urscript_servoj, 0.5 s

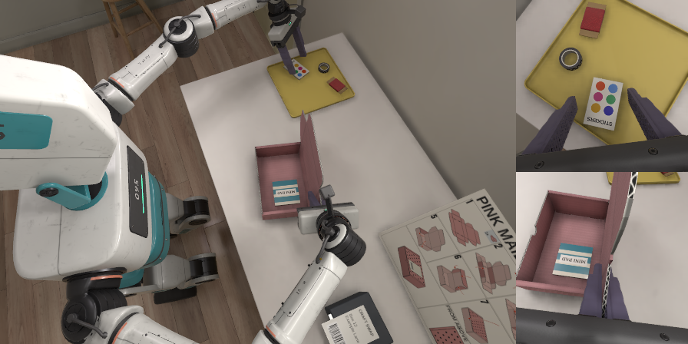R joints 104 34 -100 75 -50 65 -50, 568 -61 108, 6 61 -79, 99 -10 0, 2. L joints 97 40 -102 24 -61 79 -58, 663 459 46, 32 -26 -91, -64 -77 0, 81. Torso joints 215. Base. Camera 401 -265 863, 4 38 -93, 98 -20 -4
servoj([1.8143, 0.5914, -1.7375, 1.3121, -0.8790, 1.1335, -0.8674]) # right
rq_move(250) # right
servoj([1.6949, 0.6980, -1.7727, 0.4227, -1.0634, 1.3711, -1.0064]) # left
rq_move(94) # left
set_torso([0.215])
set_base([0.000, 0.000, 0.0000])

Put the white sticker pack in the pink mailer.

servoj([1.8139, 0.5920, -1.7366, 1.3125, -0.8782, 1.1329, -0.8686]) # right
rq_move(255) # right
servoj([1.6479, 0.7029, -1.7659, 0.4352, -1.0606, 1.3287, -1.0122]) # left
rq_move(97) # left
set_base([0.000, 0.000, 0.0001])
